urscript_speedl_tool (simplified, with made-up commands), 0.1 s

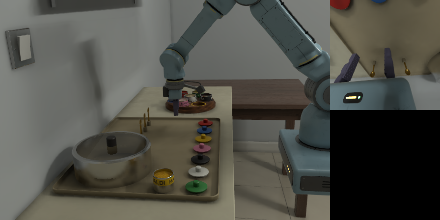R 21 376 1157, -1 100 -1, -7 -1 -100, 63. Base. Camera 457, -2 30 95, 100 5 0

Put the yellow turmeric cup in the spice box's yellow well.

speedl(in_tool([-0.011, 0.238, 0.006, 0.00, 0.00, 0.00]), a=5)
rq_move(31)
set_base([0.000, 0.000, 0.00])
